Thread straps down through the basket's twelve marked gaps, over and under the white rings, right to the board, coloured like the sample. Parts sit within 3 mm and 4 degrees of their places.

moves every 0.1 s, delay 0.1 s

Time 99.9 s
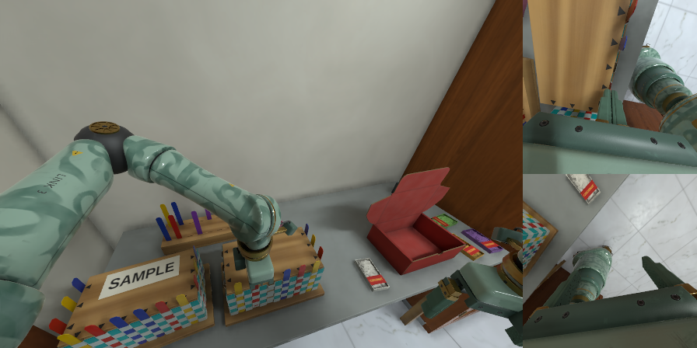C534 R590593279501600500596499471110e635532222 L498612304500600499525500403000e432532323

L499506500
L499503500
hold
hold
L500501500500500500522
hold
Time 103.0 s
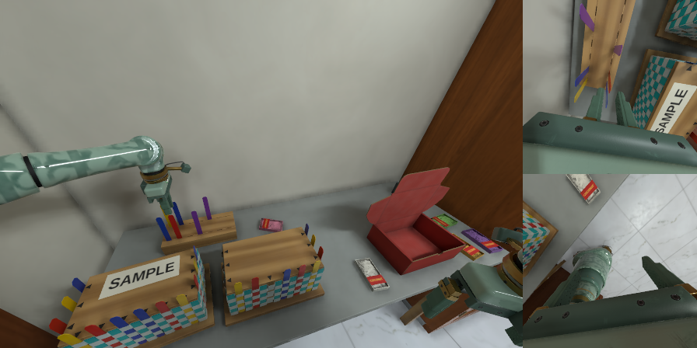C534 R590593279501600500596499471110e635532222 L423605359500600500526500403022e384538298

L500503499
hold
hold
hold
L501506499
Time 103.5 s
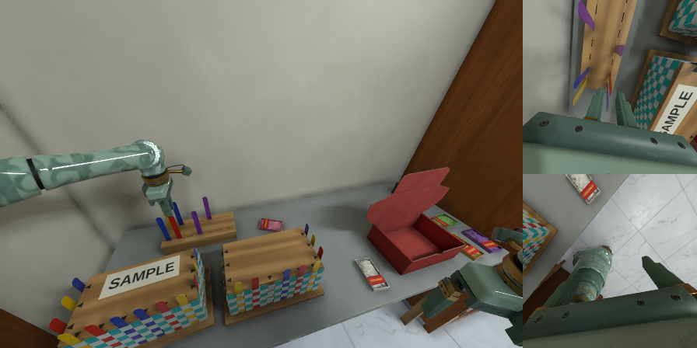C534 R590593279501600500596499471110e635532223 L423606359500600500526500403022e384539298

L501513499500499500500e503500504
L500517500
L500517500
L500514499
L500508499
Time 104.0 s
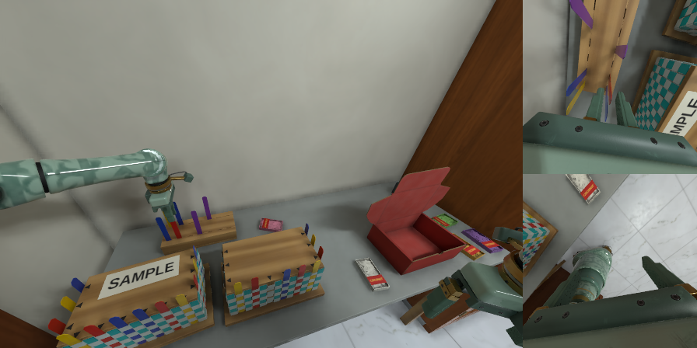C534 R590593279501600500596499471110e635532222 L423614358500600500527500404022e385540299

L500503500
hold
hold
L500499499500500500478
hold
hold
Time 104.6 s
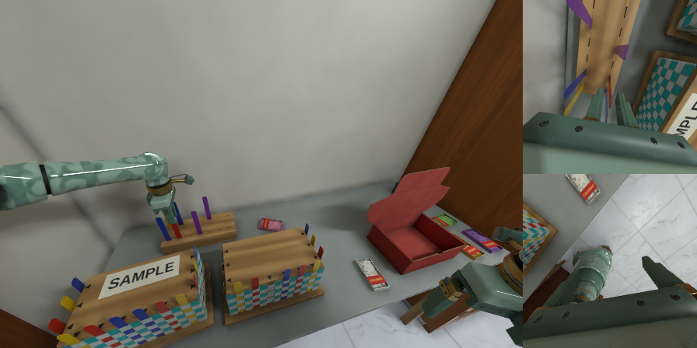C534 R590593279501600500596499471110e635532222 L423615358500600500527500404003e385540299

L500500500
hold
hold
L500489499
L500476499
L501463499500497500500
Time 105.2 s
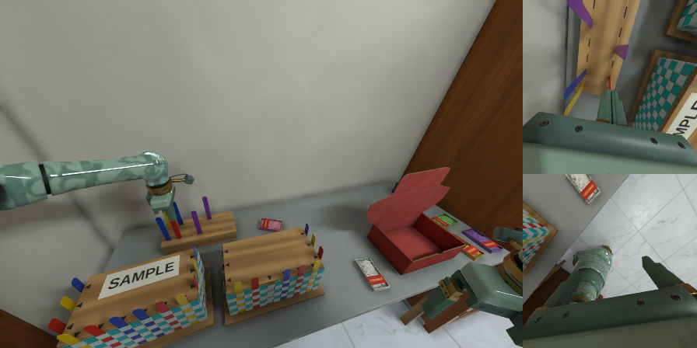C534 R590593279501600500596499471110e635532222 L423612358500600500527500404000e384539298

L501455499500494500500
L503455497500488500500
L506459494499484500500
L510462491499482500500
L513463488500482500500
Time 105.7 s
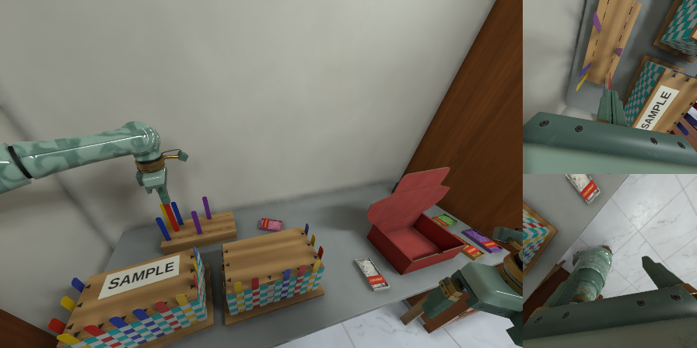C534 R590593279501600500596499471110e635532222 L425590357500600500545500411000e383532297

L516465485500482500500e502482498
L519468482499482500500
L522471480499481500500
L524475478500481500500
L525479476500482500500
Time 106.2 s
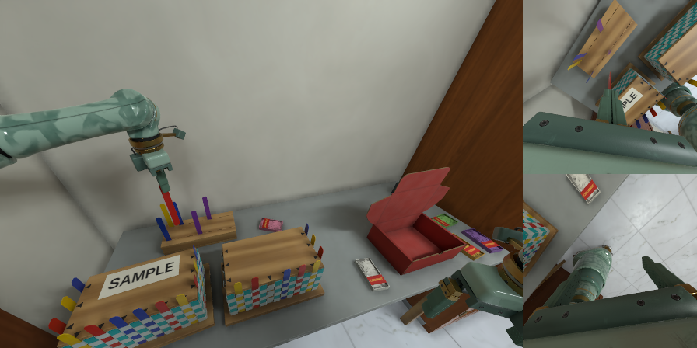C534 R590593279501600500596499471110e635532222 L435572347500600500573500431000e384524296

L526482474499482500500
L528486474499482500500
L530491473500482500500
L530495472500482500500
L530498471499482499500
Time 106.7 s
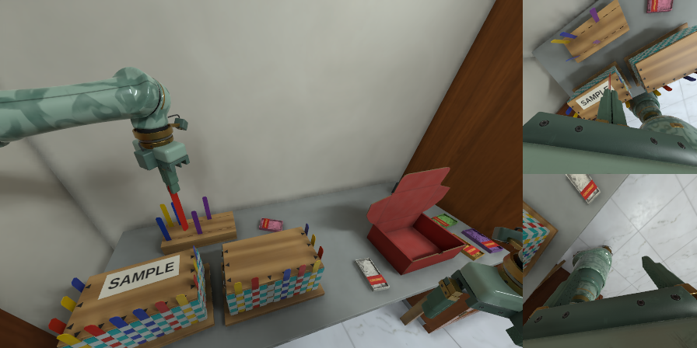C534 R590593279501600500596499471110e635532222 L450565333499600501591501459000e388516297

L531499471499482499500
L531500472500482499500
L531500472500481499500
L530501471500481499500
L529506472499482499500
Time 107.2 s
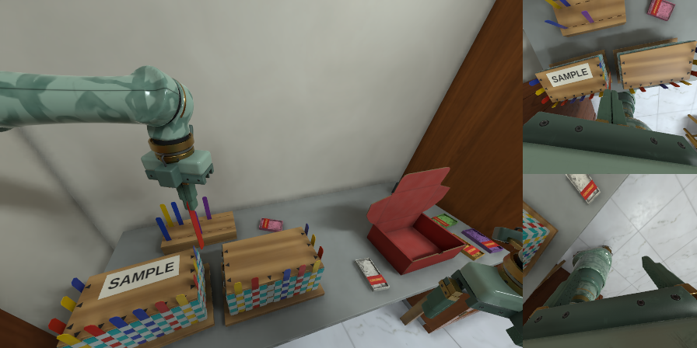C534 R590593279501600500596499471110e635532223 L466565318499600501600501493000e397506299

L528512474499482499500
L522521480500482499500
L514527487500483499500
L507524493499490499500
L502517497
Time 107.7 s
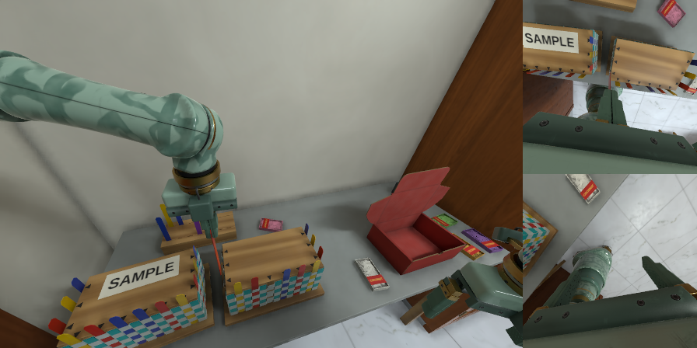C534 R590593279501600500596499471110e635532223 L477574308499600500597501524000e407502304

L501510500
L500506500
L500503500501500500500
hold
hold
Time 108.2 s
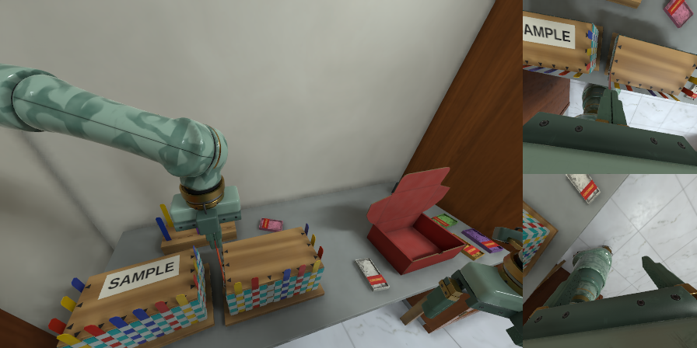C534 R590593279501600500596499471110e635532222 L477579308500600500597500525000e407504305

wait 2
L499501500
L498503500
L499505500
L500506500
L500505500
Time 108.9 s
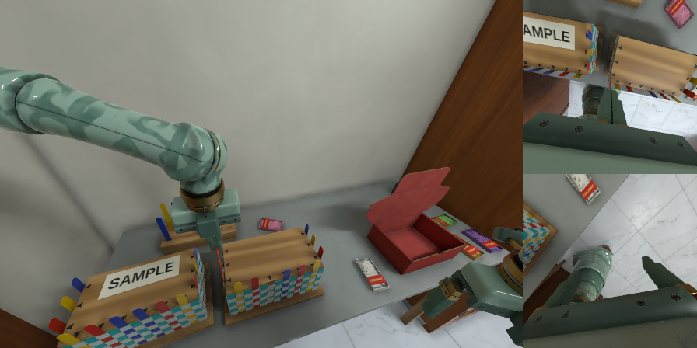C534 R590593279501600500596499471110e635532222 L477581308500600500597500525000e407505306

L501505500
L501505500
L500505499
L500504499
hold
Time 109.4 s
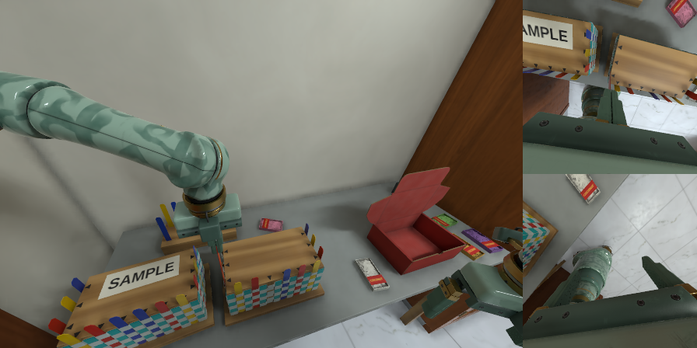C534 R590593279501600500596499471110e635532222 L477584308500600500597500525000e408506307

hold
hold
L499511500
L499524500
L500537499
L500545499
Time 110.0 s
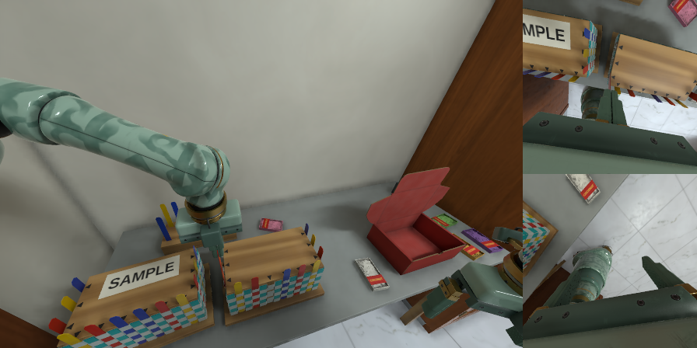C534 R590593279501600500596499471110e635532223 L477591308500600500597500525000e410511311

L500546499
L499541499
L499529499
L500517499e502516505
L500509500e497514503
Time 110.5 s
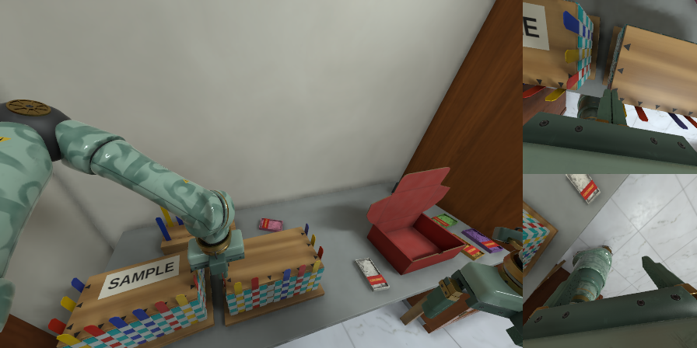C534 R590593279501600500596499471110e635532222 L477611308500600500597500525000e414523317

L500504499e496510502
L500501499
hold
hold
L500500499499500500522
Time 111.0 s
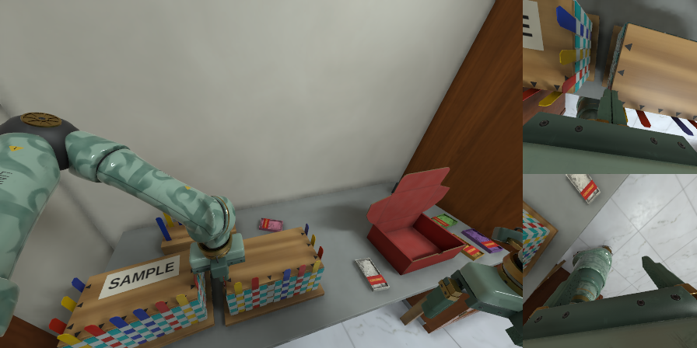C534 R590593279501600500596499471110e635532223 L477613308500600501597500525000e413525317

hold
L500497500
L500494500
L500485500
L499476501500503500500
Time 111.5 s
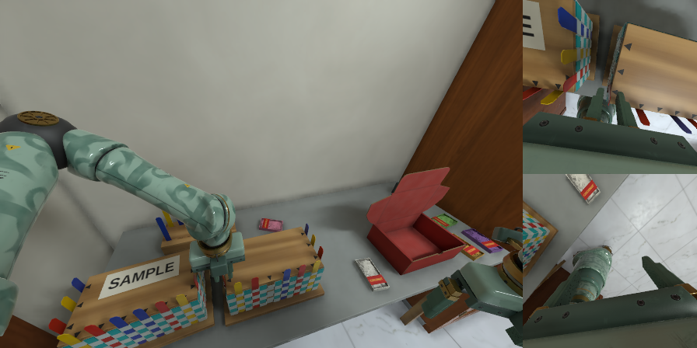C534 R590593279501600500596499471110e635532222 L477610308500600500597500525022e412524316

L495468505500510500500
L491466510500515500500
L483475518500518500500
L476487526500519500500
L473496531500519500500
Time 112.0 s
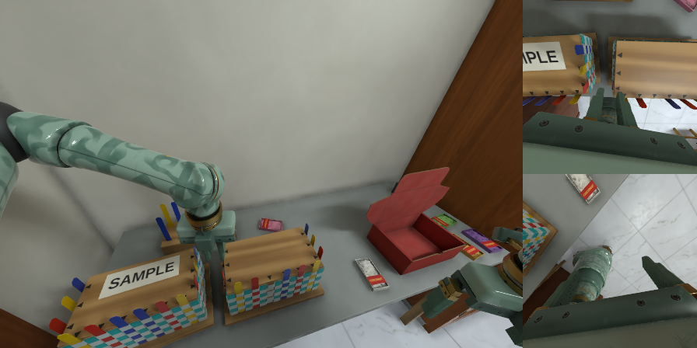C534 R590593279500600500596500471110e635532223 L470596316501600500600499498022e401520309

L472499532500518501500
L471500532500518501500
L471500531501519500500
L471501532501519500500
L471501532500518501500
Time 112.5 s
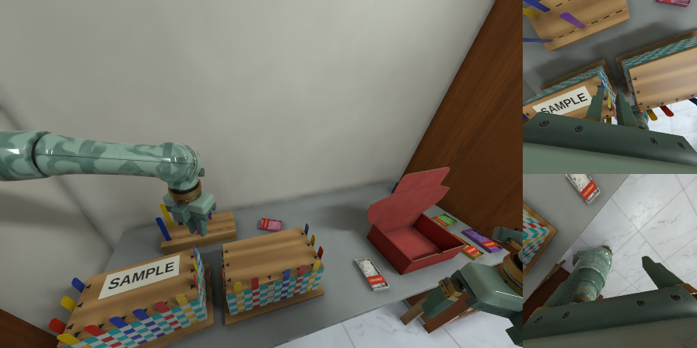C534 R590593279501600500596499471110e635532223 L455596333501600500593499464022e390527303

L472500532500518501500
L472500532501519501500
L472500532501519500500
L472500532501519500500
L472499532501519500500
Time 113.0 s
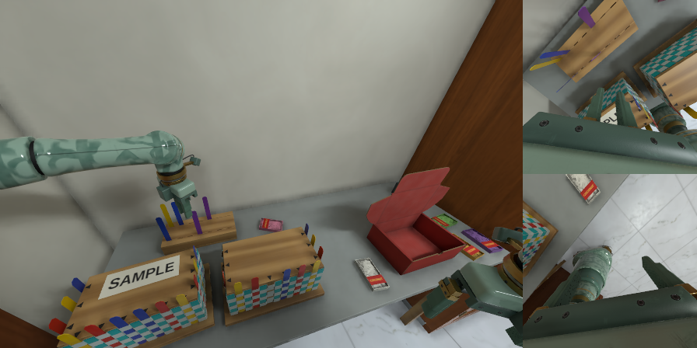C534 R590593279501600500596499471110e635532222 L440596350501600500576499435022e387531301

L472500532500518501500
L472500532500518501500
L472500532501519500500
L472502531501519500500
L474505530501519501500
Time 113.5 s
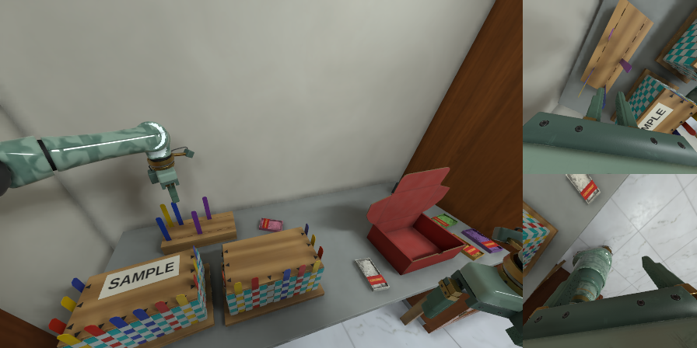C534 R590593279501600500596499471110e635532222 L424597368501600499549499413022e390534304

L481514523501519501500
L488523515501517500500
L495521507501511500500e505507505
L499513502
L501506500
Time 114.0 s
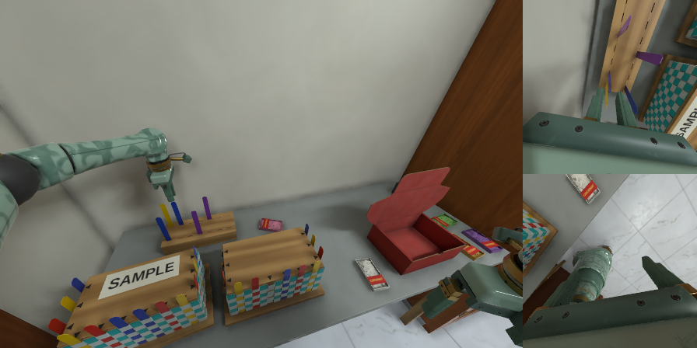C534 R590593279501600500596499471110e635532222 L418605375500600500527500404022e394538307

L501503500
L500501500
hold
hold
hold
L500506499
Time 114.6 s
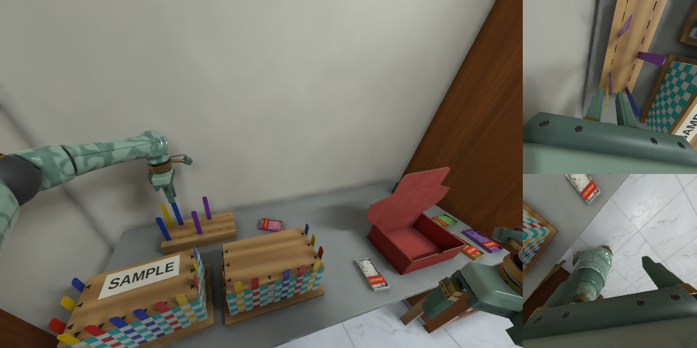C534 R590593279501600500596499471110e635532222 L418606375500600500527500404022e394538307

L499513499500499500500
L499517500
L499517500
L500513499
L500508499
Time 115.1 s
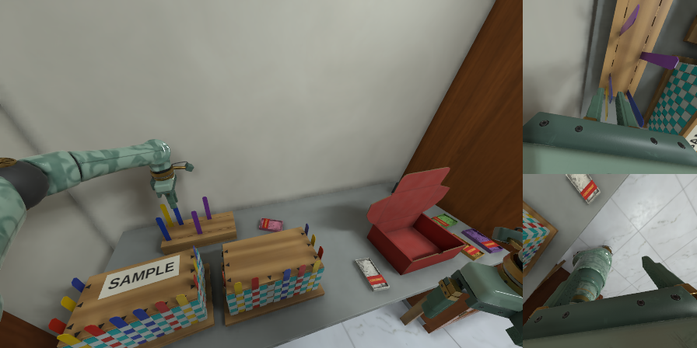C534 R590593279501600500596499471110e635532222 L418614375500600500528500404022e395541308

hold
hold
L500499500500500500478
hold
hold
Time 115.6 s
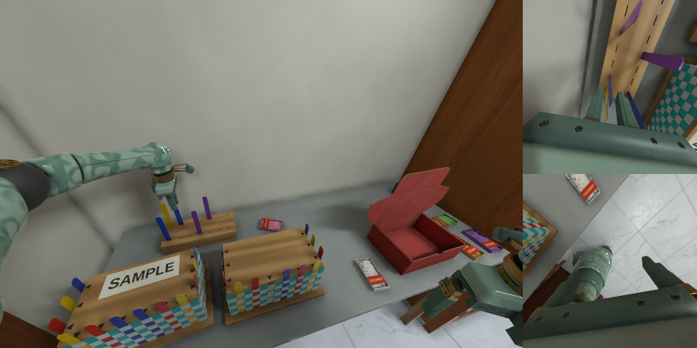C534 R590593279501600500596499471110e635532222 L418615375500600500528500404000e395542308

hold
hold
hold
L500489499
L500476499
L500461500
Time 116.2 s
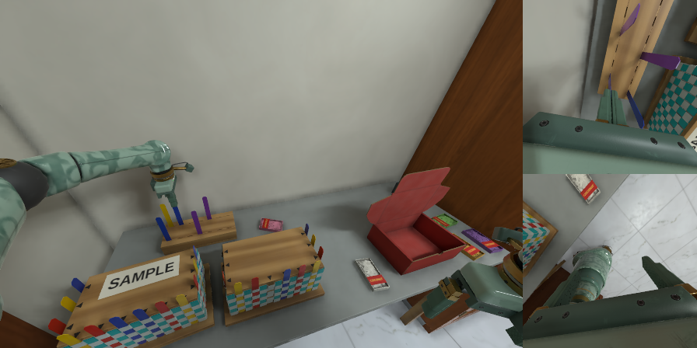C534 R590593279501600500596499471110e635532222 L418610375500600500528500404000e394540307

L501451500
L501446500e499478497
L501446499e501475499
L504446496
L510449492
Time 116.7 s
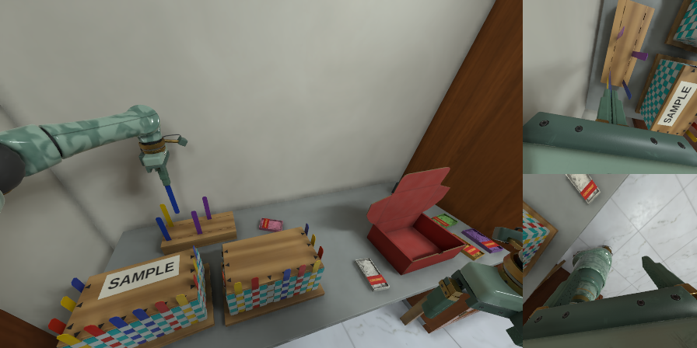C534 R590593279501600500596499471110e635532222 L419582374500600500528500404000e393529306

L521459485
L531471477
L538485471500501500500
L542495467
L544500466
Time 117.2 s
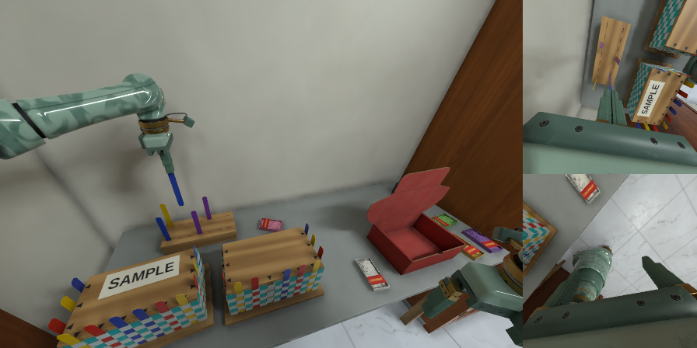C534 R590593279501600500596499471110e635532223 L435569362500600501527501404000e392522303

L545500466
L545500466
L545501466
L545501466e516485507
L545500466
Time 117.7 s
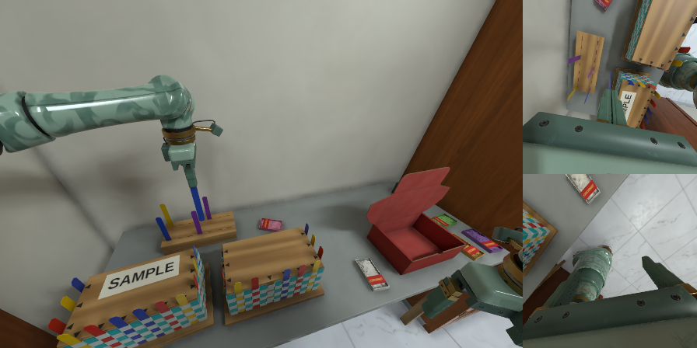C534 R590593279501600500596499471110e635532222 L459569344499600501527501404000e397517305

L545500466499501499500
L545501466
L545501466
L545500465
L545500465
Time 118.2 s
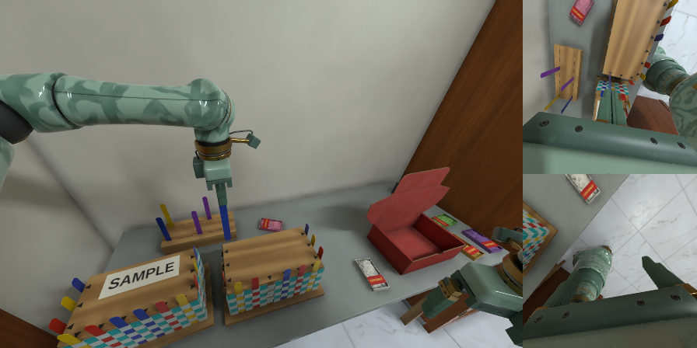C534 R590593279501600500596499471110e635532223 L482569326499600500526501403000e412509311

L545500465
L545502466
L544505467
L536512473500501499500
L525518480
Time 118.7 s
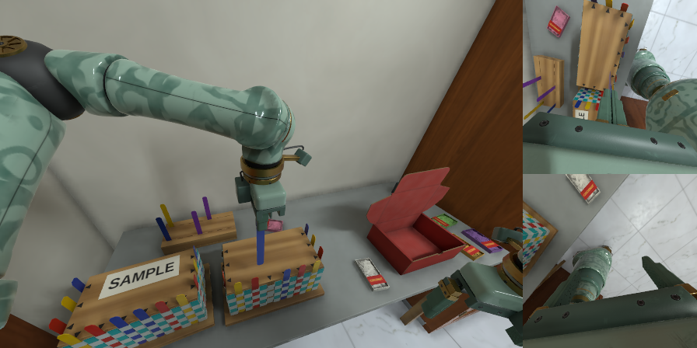C534 R590593279501600500596499471110e635532223 L504571310499600501526501403000e433503314

L513518489
L504515496
L500511499499500499500
L500506499
L500503499
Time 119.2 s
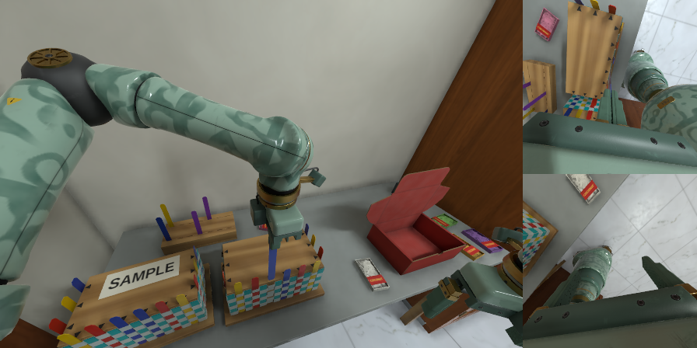C534 R590593279501600500596499471110e635532222 L508578307500600500525500403000e438506316

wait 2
L500499500
hold
L500501500
L500503499
L500504499
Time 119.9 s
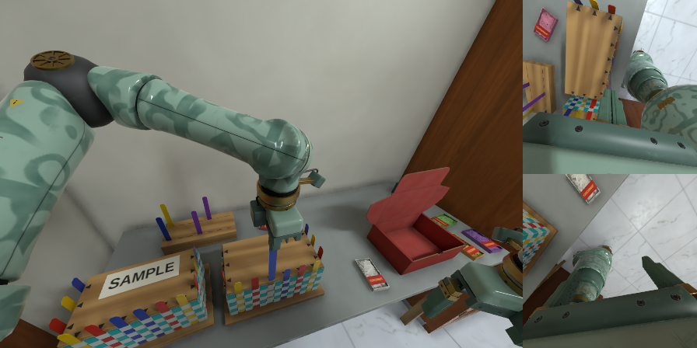C534 R590593279501600500596499471110e635532223 L508579307500600500525500403000e438507317

L500505499
L500505500
L499505501
L499505501
L500506500
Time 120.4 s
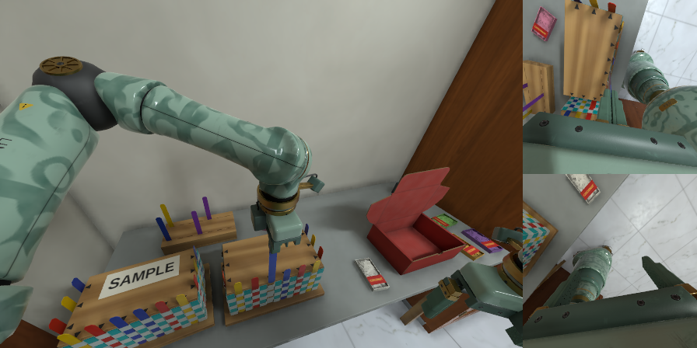C534 R590593279501600500596499471110e635532223 L508582307500600500525500403000e438509318

L500505499
L500503499
hold
hold
hold
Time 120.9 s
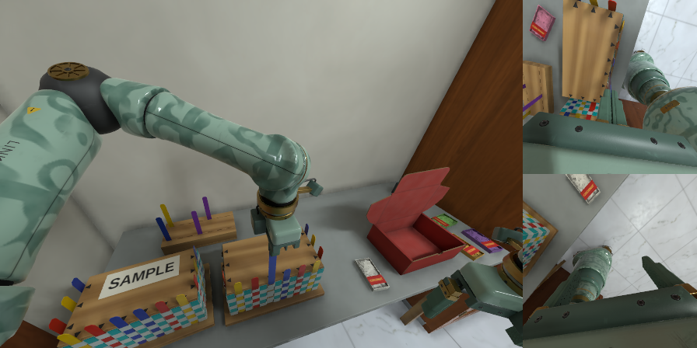C534 R590593279501600500596499471110e635532223 L508584307500600500525500403000e438509318

L500511500
L500524500
L499537500
L500545499
L500545499
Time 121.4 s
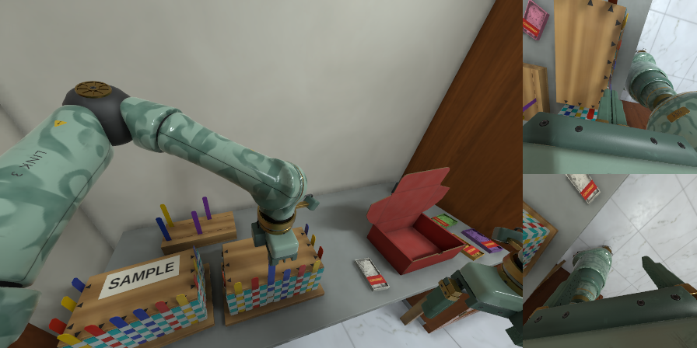C534 R590593279501600500596499471110e635532223 L508599307500600500525500403000e441519321

L500540499
L499529499
L499517499
L500508500
L500503500
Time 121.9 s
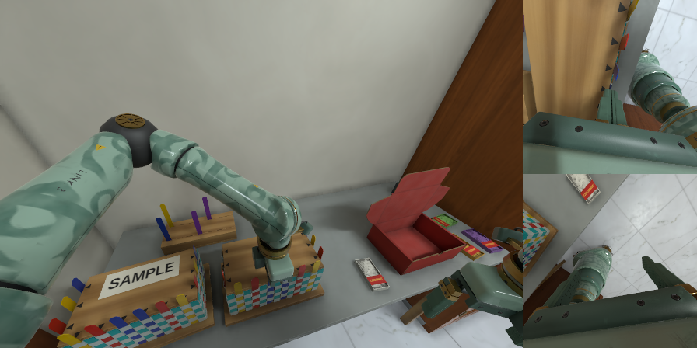C534 R590593279501600500596499471110e635532223 L508613307500600500525500403000e444528324

L500501500
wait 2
L500500499500500500522
L500499499
L499497500
L499494500
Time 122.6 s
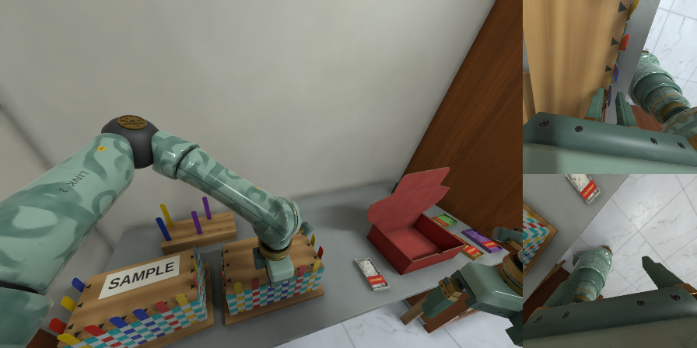C534 R590593279501600500596499471110e635532222 L508612307500600500525500403022e443528324

L500486500
L499477500
L491473504
L481475510
L467484516
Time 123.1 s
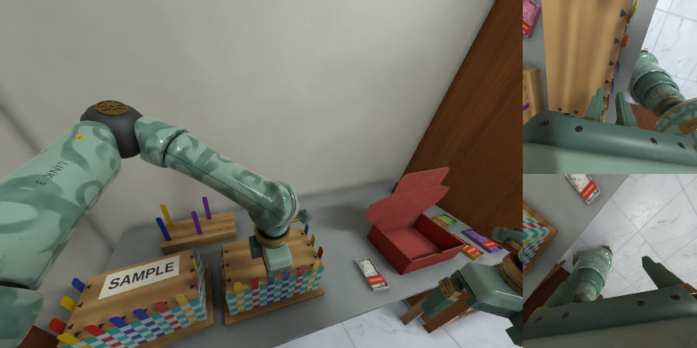C534 R590593279500600500596500471110e635532223 L504602309500600500525500403022e437521322

L457494522
L452499524
L450500525500499501500
L450500525
L451501525
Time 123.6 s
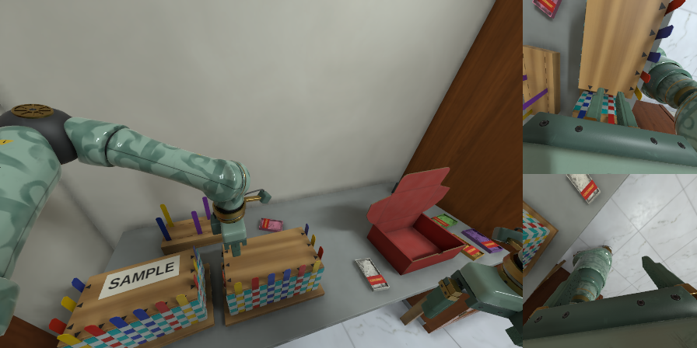C534 R590593279500600500596500471110e635532222 L479600322500600500526500403022e410524315

L451501525
L450500526
L450500526
L450500525500499501500
L450501525
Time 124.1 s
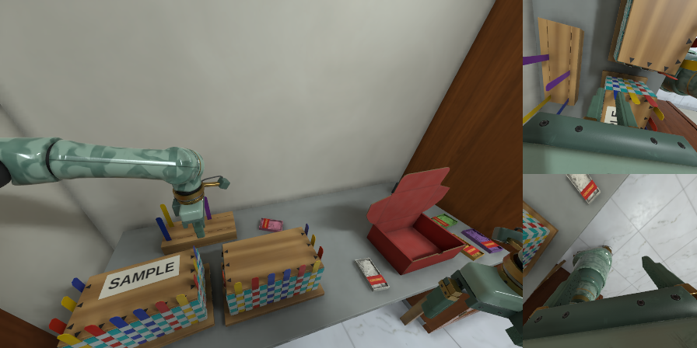C534 R590593279500600500596500471110e635532222 L453600336501600500527499404022e389530303

L450501526
L450500526
L450500526
L451500526
L452501525e493502493
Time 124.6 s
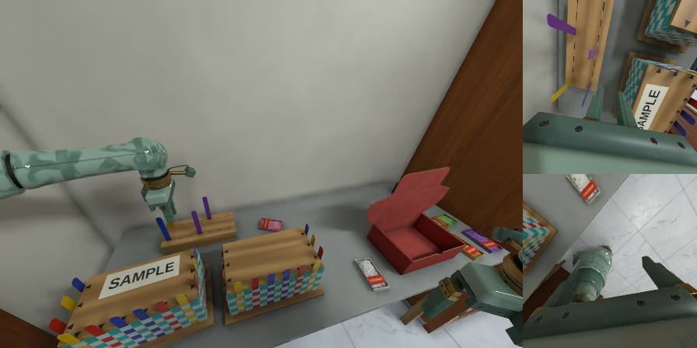C534 R590593279501600500596499471110e635532223 L426600349501600499527499404022e381535294

L461507520
L472512514501499501500
L485513508
L495510503
L500506500
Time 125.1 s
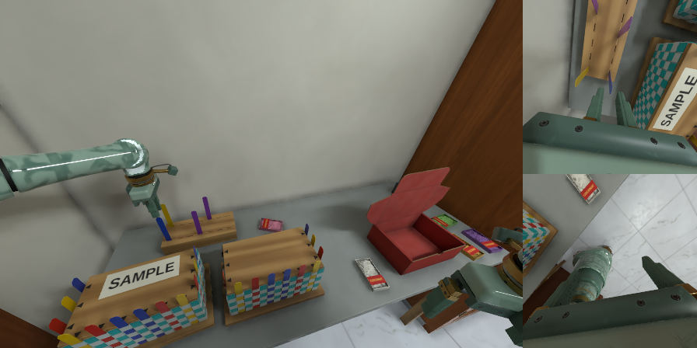C534 R590593279501600500596499471110e635532222 L414605356500600500528500404022e380536293

L500503499500500500500
L500501500
hold
hold
hold
L501505499
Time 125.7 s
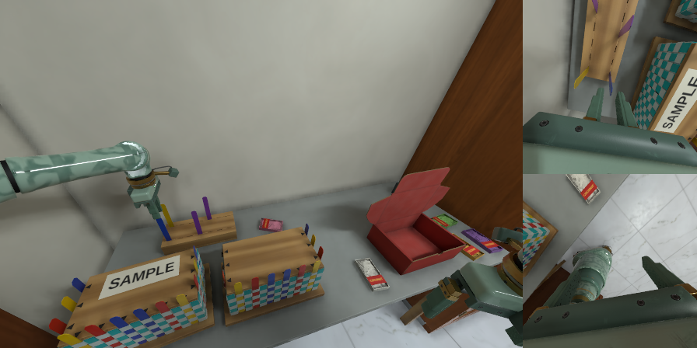C534 R590593279501600500596499471110e635532223 L414606356500600500528500404022e380537293

L501512499
L501517500
L500518500
L500514499
L500508499
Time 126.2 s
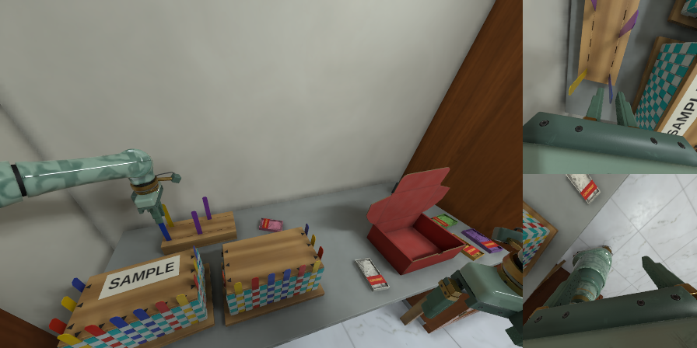C534 R590593279501600500596499471110e635532222 L414614356500600500528500404022e381539294

hold
hold
L500500500500500500478
hold
hold
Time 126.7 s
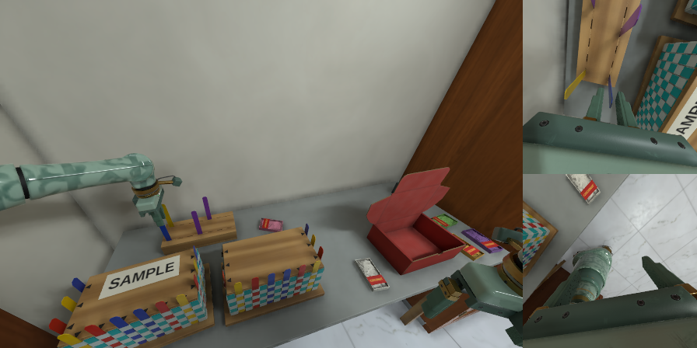C534 R590593279501600500596499471110e635532223 L414615356500600500528500404003e381539295

hold
hold
hold
L500488499
L501476499
L501464499500497500500
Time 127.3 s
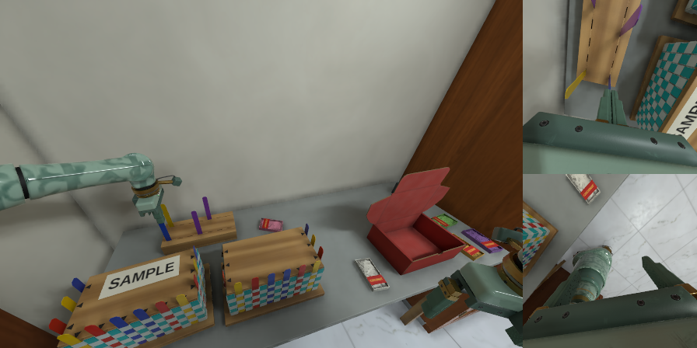C534 R590593279501600500596499471110e635532222 L414612356500600500528500404000e381538294

L502457499500493500500
Re501500500 L505457497500489500500e499487497
L509462496500485500500e501487498
L513466494500482500500e503488501
L516469492499482500500
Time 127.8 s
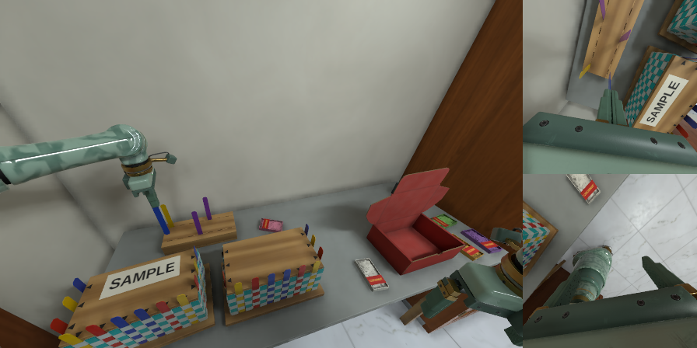C534 R590594279501600500596499471110e635533223 L417591355500600501546501411000e380533292

L517468492499482500500
L518468491500482500500
L520470490500482500500
L522473489499482500500
L525476488499481500500
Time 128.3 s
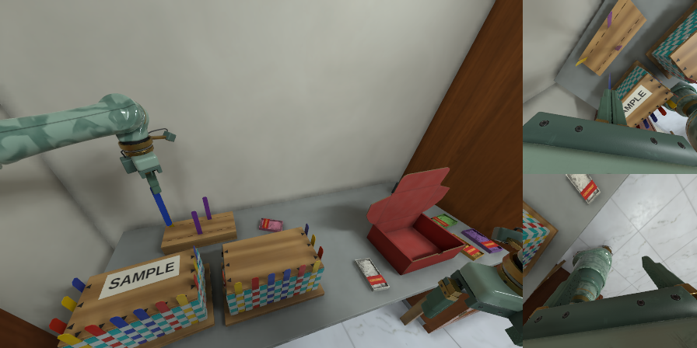C534 R590593279501600500596499471110e635533223 L427574350500600500572500431000e382525293

L527479487500481500500
L529483486500482500500e510481504
Re500496500 L531488485500482500500e511480504
L533492484500482500500e513480505
L533496483500482499500
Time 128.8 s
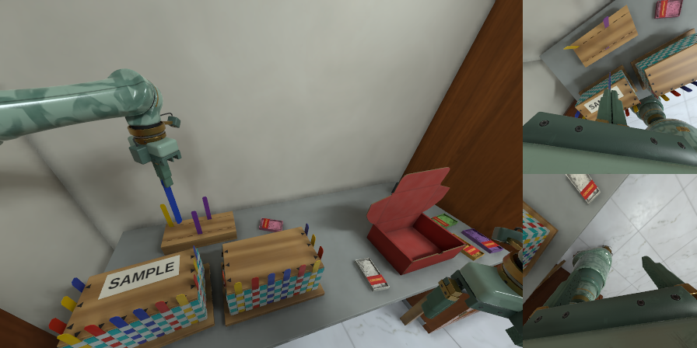C534 R590593279501600500596499471110e635531223 L442565342499600500592501460000e388515296

L533498484500482499500
L533499484500482499500e515491510
L533500484500482500500e518492512
L533501484500482500500e519488510
L532505484500482499500e520486508
